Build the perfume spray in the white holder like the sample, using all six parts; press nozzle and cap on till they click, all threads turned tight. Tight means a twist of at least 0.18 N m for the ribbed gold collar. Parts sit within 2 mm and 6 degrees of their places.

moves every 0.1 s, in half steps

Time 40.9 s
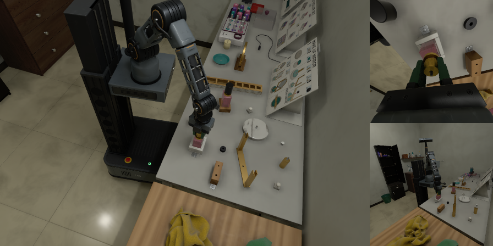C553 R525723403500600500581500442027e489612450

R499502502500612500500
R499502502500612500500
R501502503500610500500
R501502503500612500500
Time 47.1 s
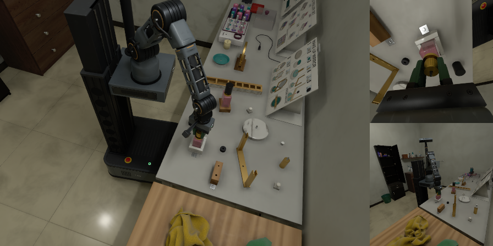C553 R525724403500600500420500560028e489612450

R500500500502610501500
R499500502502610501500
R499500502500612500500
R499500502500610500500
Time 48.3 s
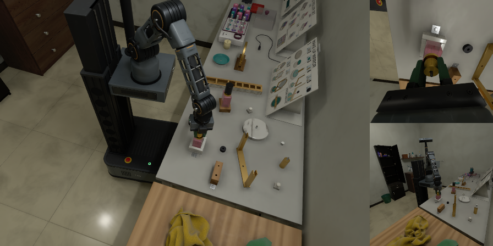C553 R524724403500600500600500500028e489612450

R502502501500610500500
R502500501500610500500
R500500500500612500500
R500502500500612500500
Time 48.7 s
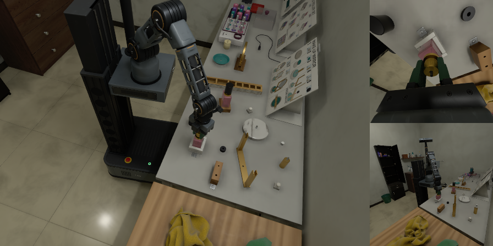C553 R525724403500600500567500426028e490612450

R500502500500610500500
R500502500500610500500
R502500501500612500500
R502500501500612500500
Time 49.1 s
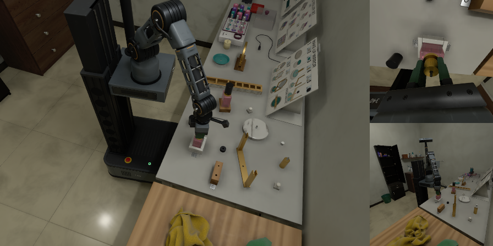C553 R525724403500600500490500401028e490612450

R502500501500610500500
R500500500500602500500
R500500500500564500500
R500500500500524500500
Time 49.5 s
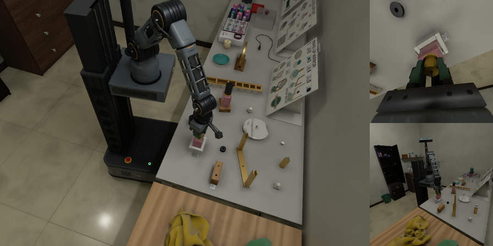C553 R525724403500600500436500423028e490612450

hold
hold
R500500500500500500510
hold
hold
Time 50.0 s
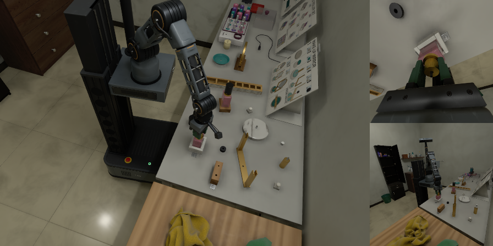C553 R525724403500600500435500424034e490612450

hold
R500500500500492500500
R500500500500454500500
R500500500500412500500
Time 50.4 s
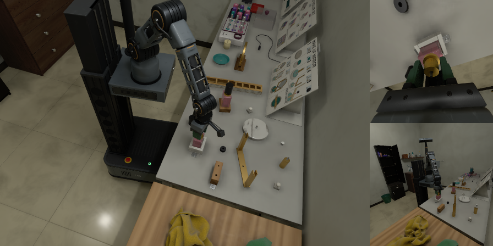C553 R525724403500600500455500411038e490612450

R500500500500392500500
R500500500500390500500
R500500500500390500500
R500500500500388500500
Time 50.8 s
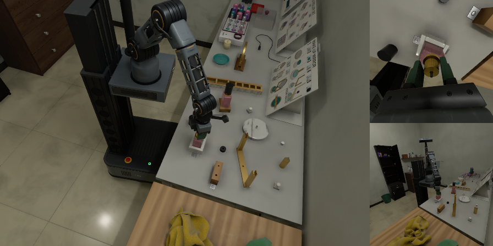C553 R525724403500600500536500407038e490612450

R500500500500390500500
R500500500500390500500
R500500500500388500500
R500500500500388500500
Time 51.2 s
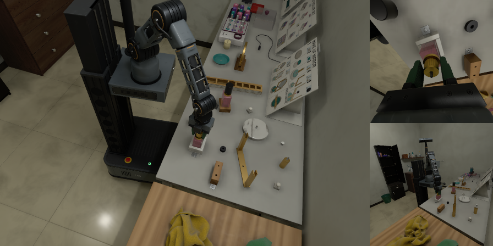C553 R525724403500600500593500464038e490612450

R500500500500390500500
R500500500500390500500
R500500500500390500500
R500500500500390500500
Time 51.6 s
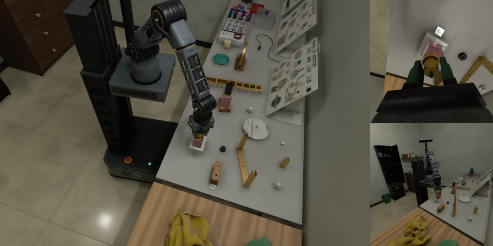C553 R525724404500600500589500545038e490612450

R500500500500388500500
R500500500500388500500
R500500500500390500500
R500500500500390500500
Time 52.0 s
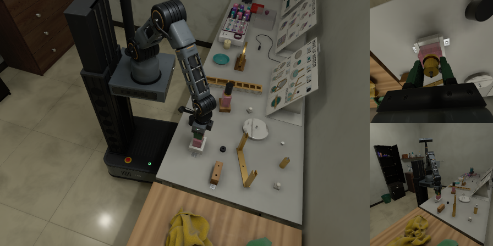C553 R525724403500600500527500596038e490612450

R500500500500388500500
R500500500500390500500
R500500500500390500500
R500500500500388500500
